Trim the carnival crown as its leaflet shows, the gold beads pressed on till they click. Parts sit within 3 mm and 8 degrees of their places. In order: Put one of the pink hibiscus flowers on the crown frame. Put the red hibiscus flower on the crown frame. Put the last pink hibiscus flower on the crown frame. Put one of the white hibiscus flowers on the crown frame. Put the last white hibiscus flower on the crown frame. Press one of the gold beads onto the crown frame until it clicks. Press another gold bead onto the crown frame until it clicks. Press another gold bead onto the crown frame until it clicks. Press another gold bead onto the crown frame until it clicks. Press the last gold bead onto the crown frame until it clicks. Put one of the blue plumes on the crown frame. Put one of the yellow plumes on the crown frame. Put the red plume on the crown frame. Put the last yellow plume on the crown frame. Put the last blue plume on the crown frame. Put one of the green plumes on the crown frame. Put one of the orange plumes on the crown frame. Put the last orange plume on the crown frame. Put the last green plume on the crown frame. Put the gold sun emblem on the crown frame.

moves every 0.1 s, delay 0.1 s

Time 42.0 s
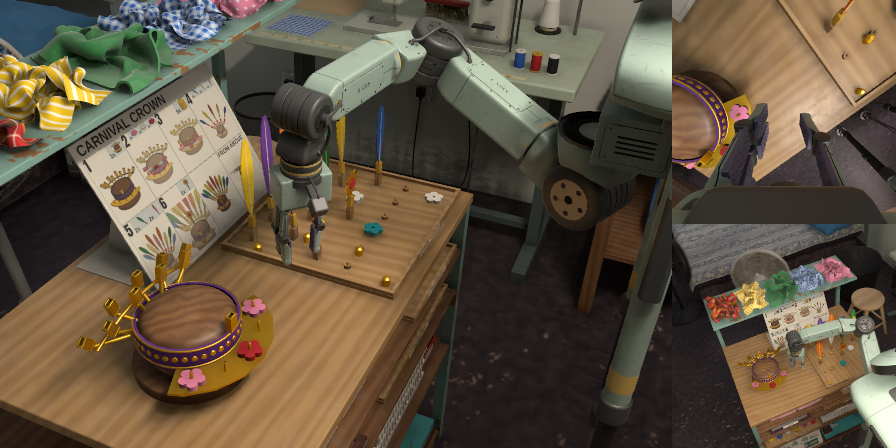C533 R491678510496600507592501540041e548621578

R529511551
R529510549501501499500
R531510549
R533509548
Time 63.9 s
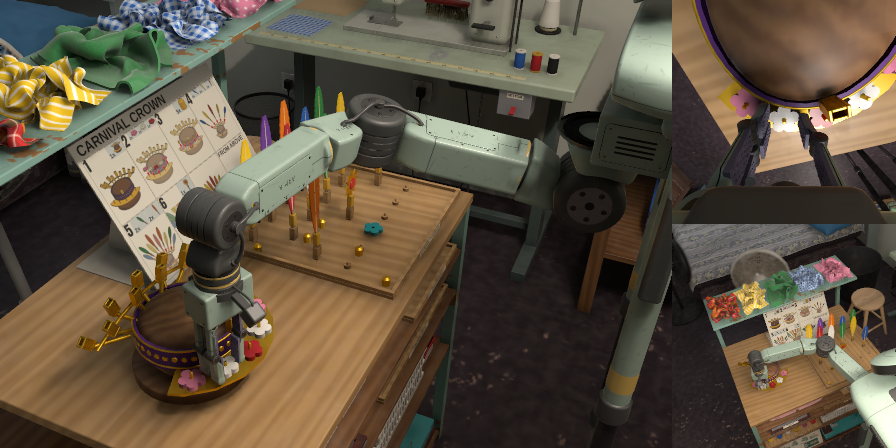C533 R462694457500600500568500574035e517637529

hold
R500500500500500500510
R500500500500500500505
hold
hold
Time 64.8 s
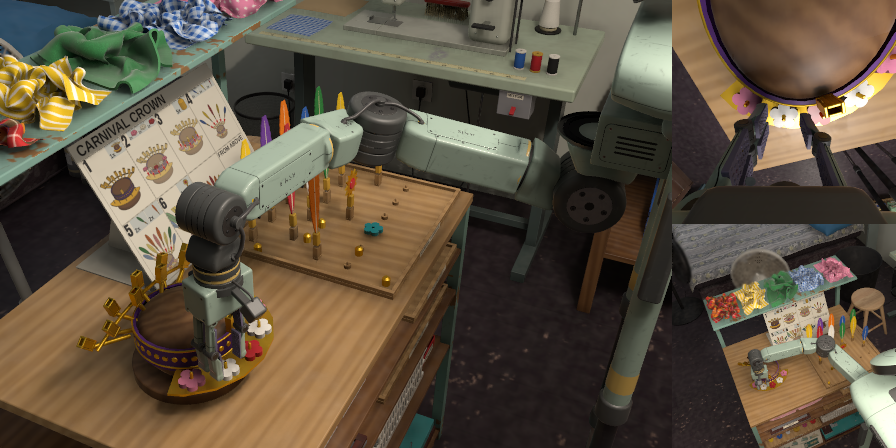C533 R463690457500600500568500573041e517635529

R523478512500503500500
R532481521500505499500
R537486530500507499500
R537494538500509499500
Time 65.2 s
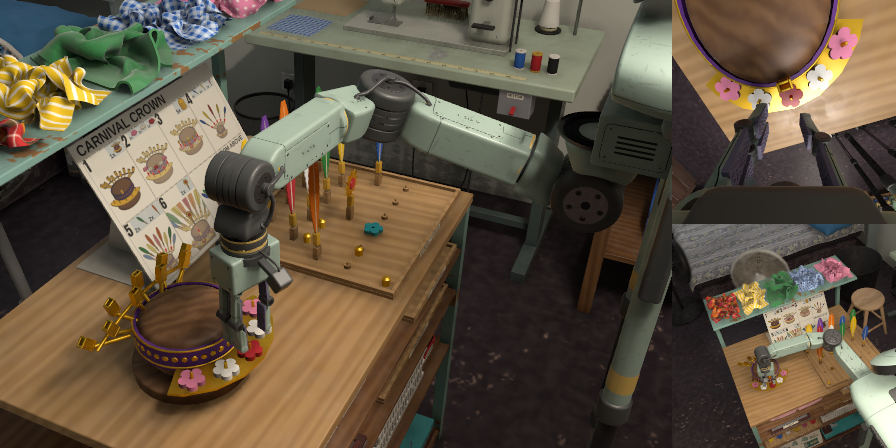C533 R475682465499600500573500569041e522629542

R534501543501512499500
R529507547501514499500
R524511549502515499500
R521513550502515498500
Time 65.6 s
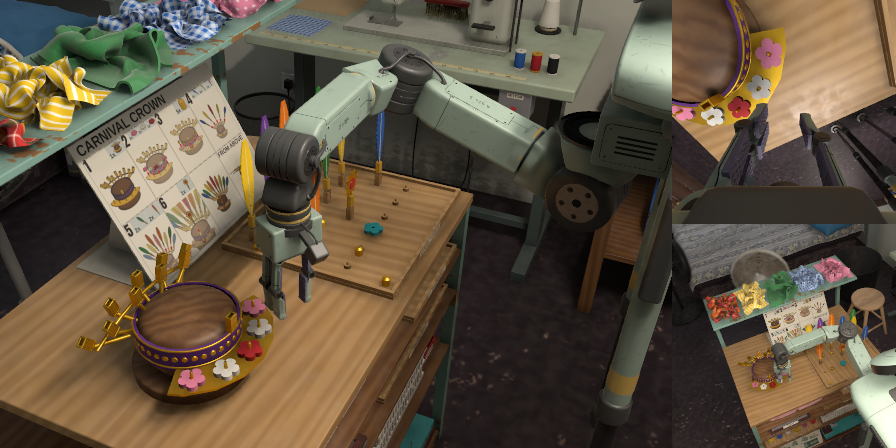C533 R487684484499600502584500554041e532627562

R521514551502516498500
R520514550501516499500
R519514550502517500500
R519513550502517500500
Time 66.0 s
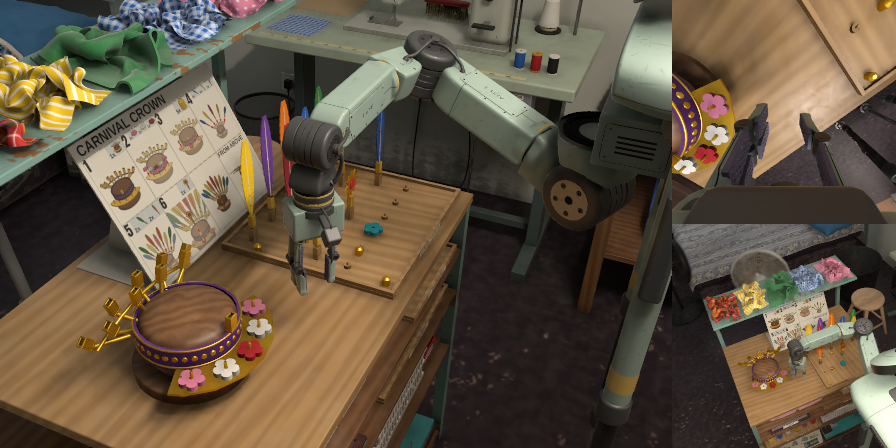C533 R495689504500600504594499534041e545627578

R521512551502518500500
R521511551502518500500
R520511551502518500500
R520512551502518500500
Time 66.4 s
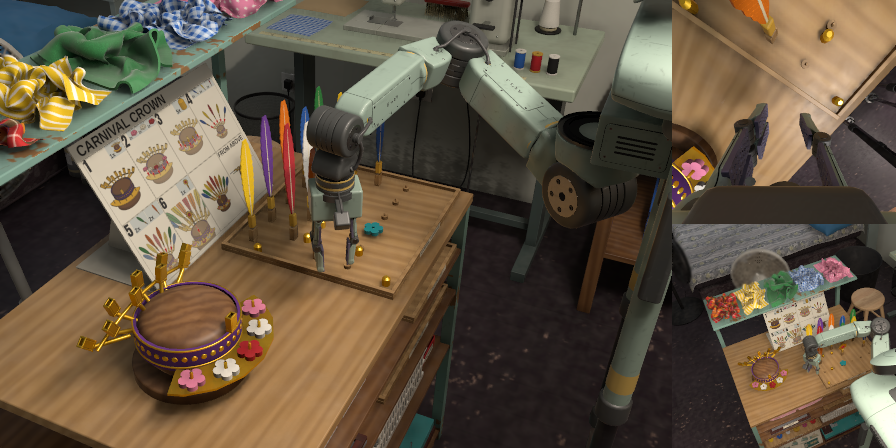C533 R504694526500600506600499508041e562628591

R520511548502517500500
R518510544502516500500
R515508536502513500500
R511506527501510500500
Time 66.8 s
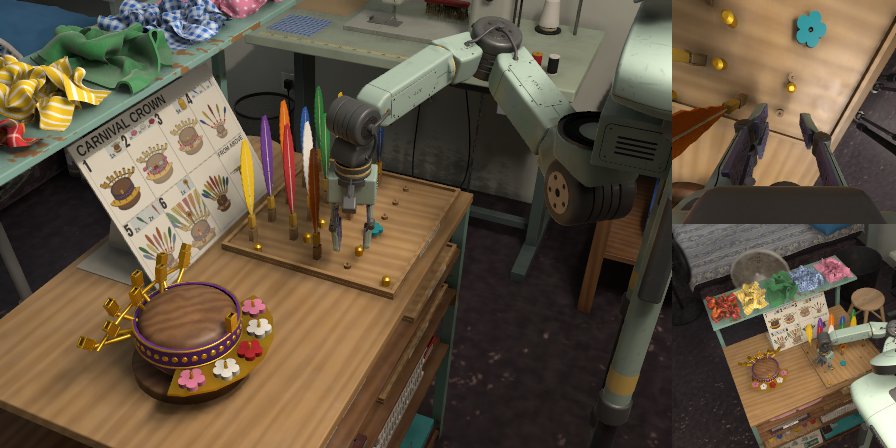C533 R511698544502600508599500486041e579628598

R507503516501506500500
R503501507
hold
R500500501
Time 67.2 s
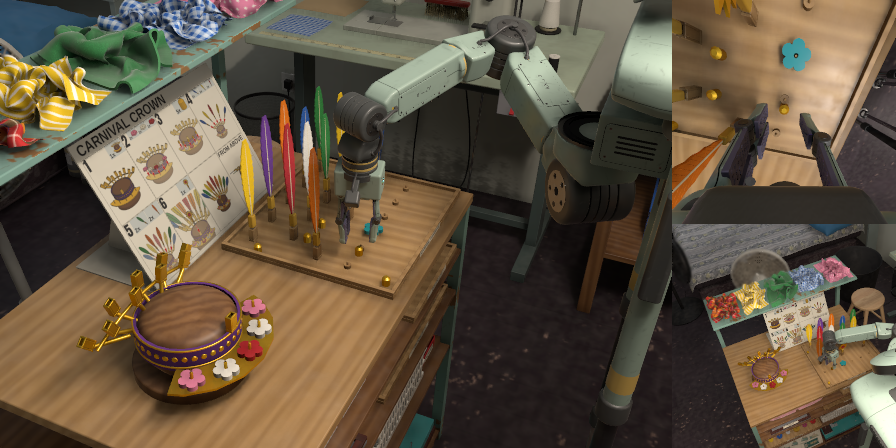C533 R513699548502600508598500480041e582628599

hold
hold
hold
R500509500500500500482
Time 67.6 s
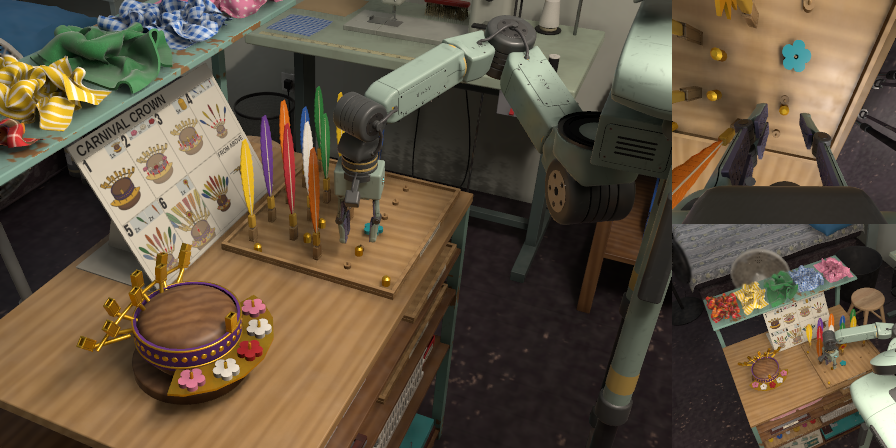C533 R513699549502600508598500480041e582628600

R500518501
R501521502
R500518502
R500510500
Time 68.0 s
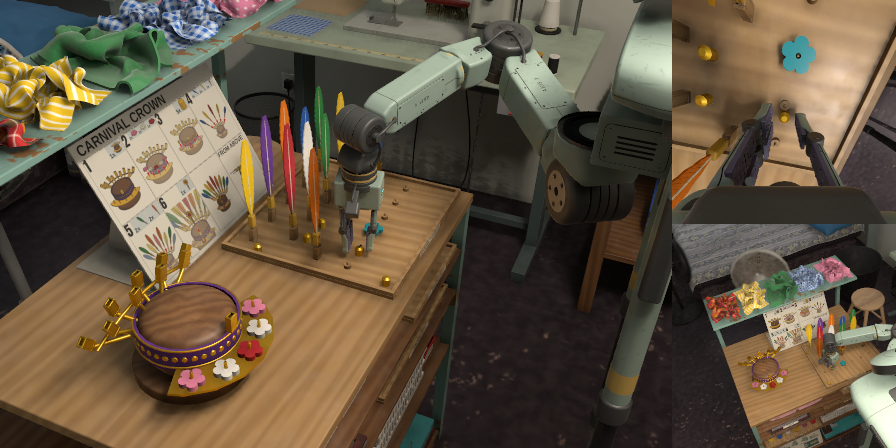C533 R513707549502600508598500480023e582632600

R500504500
hold
hold
R500500500500500500477
hold
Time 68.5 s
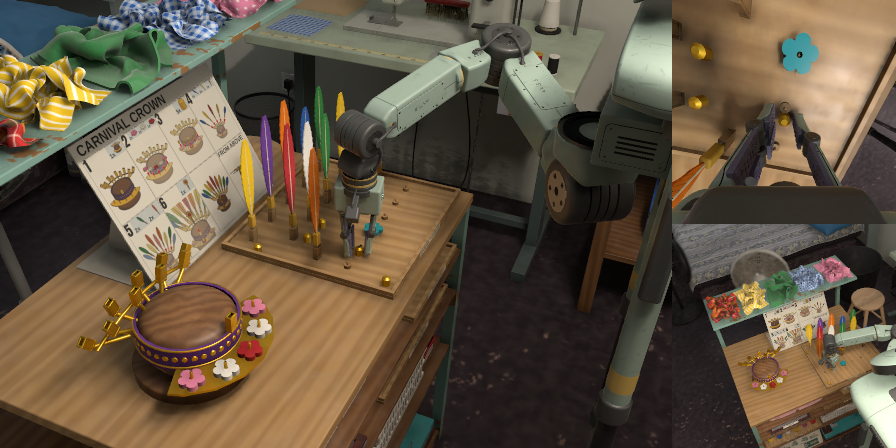C533 R513708549502600508598500480022e582632600

hold
hold
hold
hold
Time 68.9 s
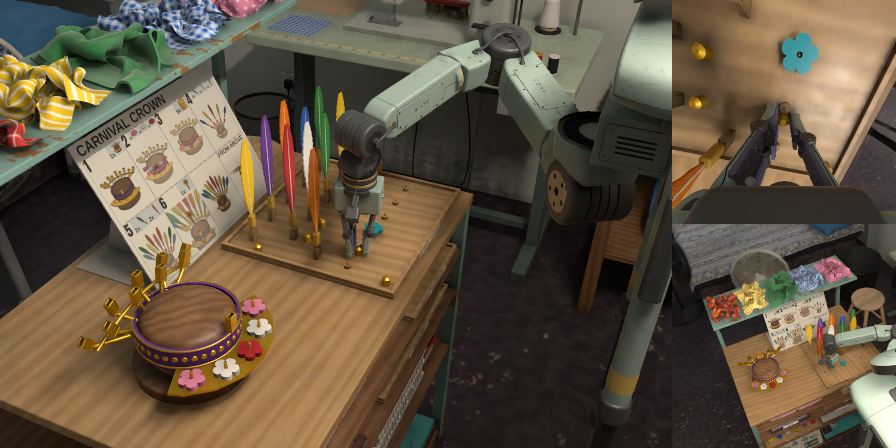C533 R513708549502600508598500480014e582632600

hold
hold
R500496500
R500489500
R498481496500502501500
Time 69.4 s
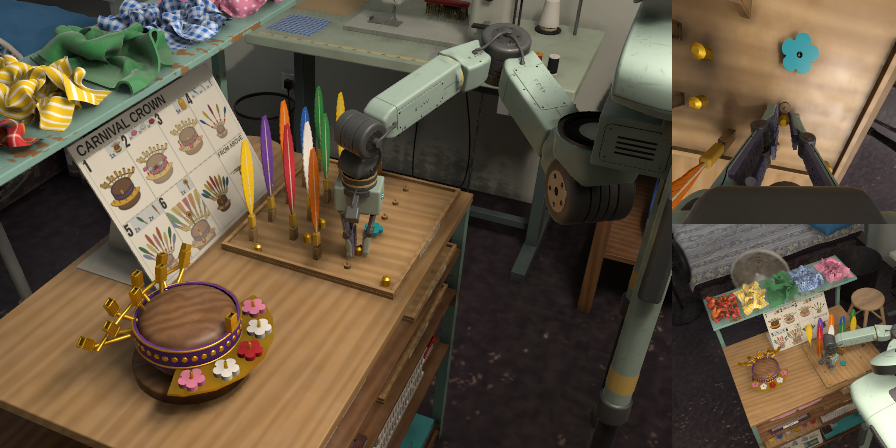C533 R513707549502600508598500480014e582631600

R495475491500504501500
R490471482500508501500
R485469474501513500500e473489488
R480469467500516501500e463496485
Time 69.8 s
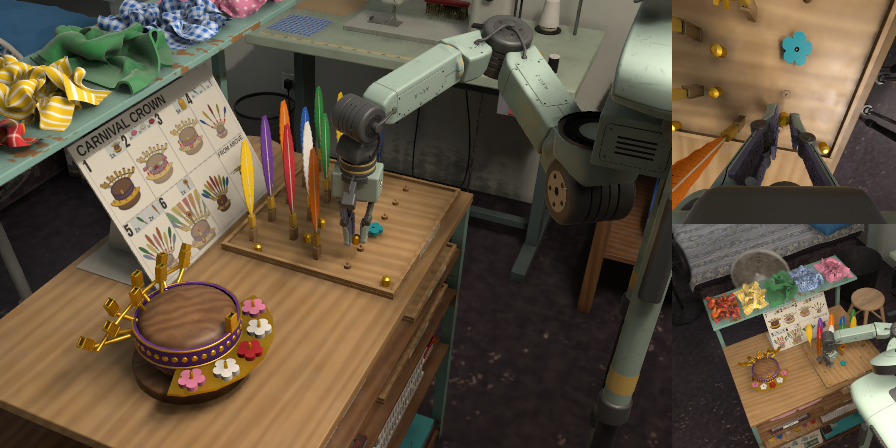C533 R511696544501600508596501472014e576626597

R476474463500517501500e460494481
R473479461500518501500
R470481460499518500500e456496474
R468483459499518500500e454505473
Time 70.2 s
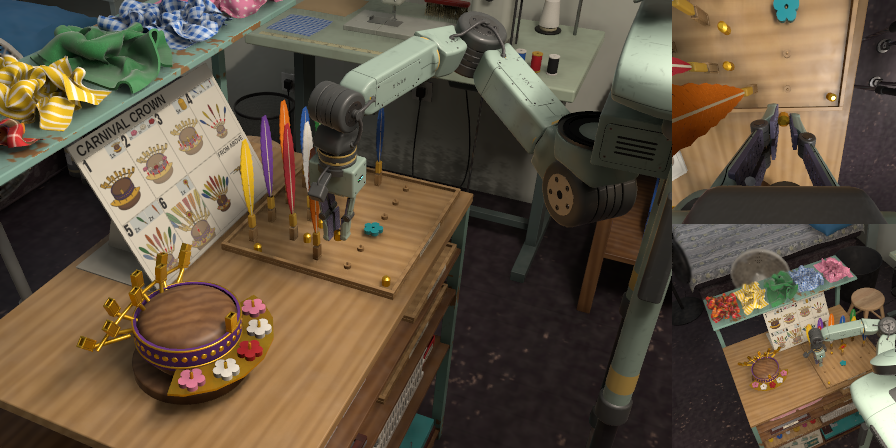C533 R500685529502600508586502449014e559623587

R467486460499518500500e457504470
R467489461500517501500e463494465
R466489461500517501500e466492463
R465493460499518500500
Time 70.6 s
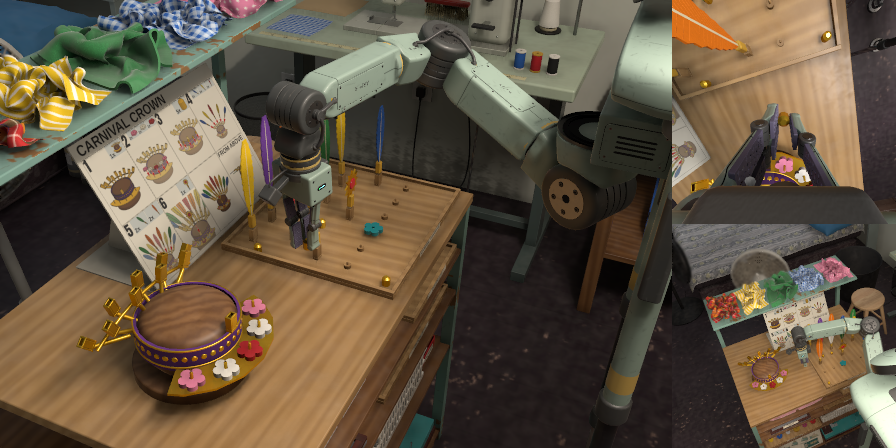C533 R487679512505600507570501429014e542623573

R465499462499518500500
R468508466500516500500
R472516470500514500500
R480522478500511501500
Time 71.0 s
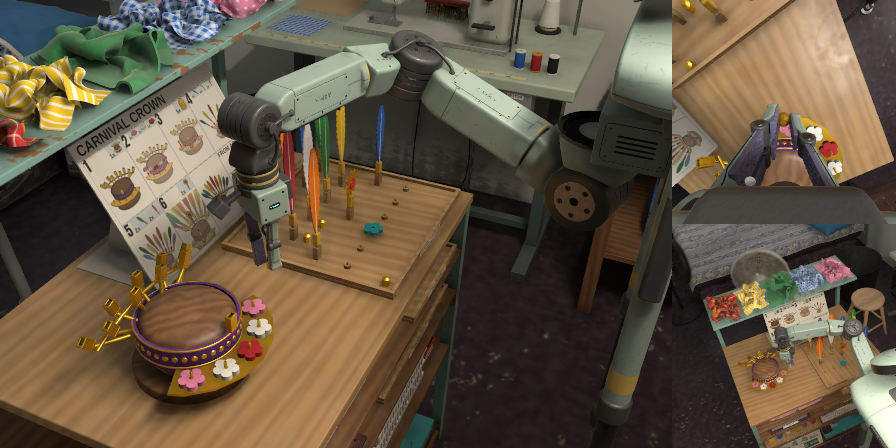C533 R473680496508600505551500414014e530624557

R488521488500506501500
R495515496500503501500
hold
R500502500
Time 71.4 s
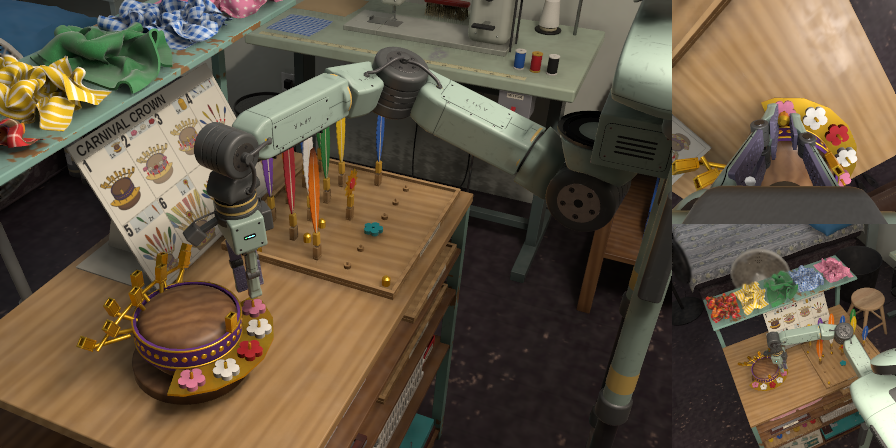C533 R469687492508600504543500410014e527627554

hold
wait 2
R500502500
R500504499
R500506499
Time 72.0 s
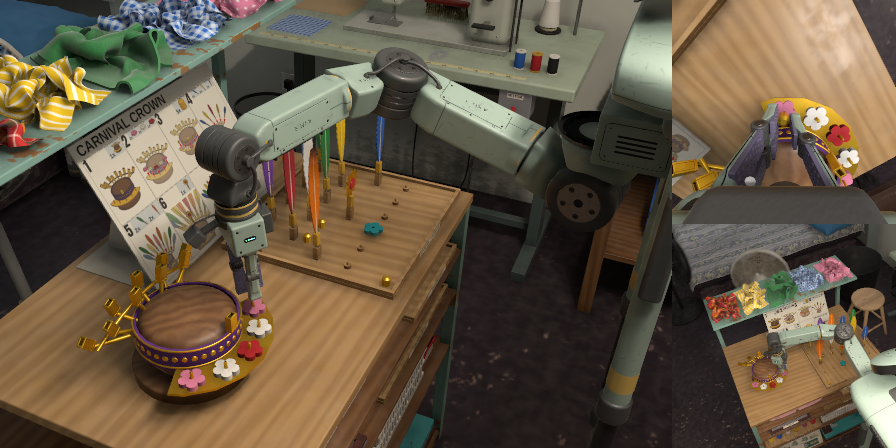C533 R469688492508600504543500410014e527628554

R500505499
R500505500
R500505500
R500506500
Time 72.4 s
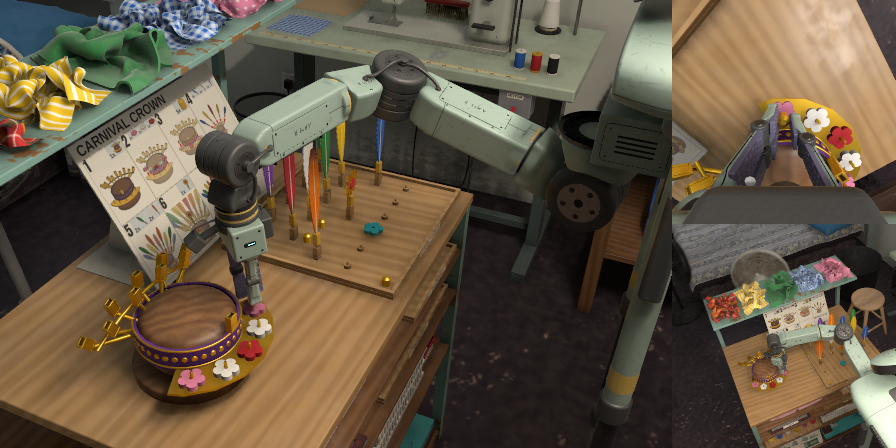C533 R469690491508600504543500410014e526629554

R500505500
R500505500
R500505500
R500506500
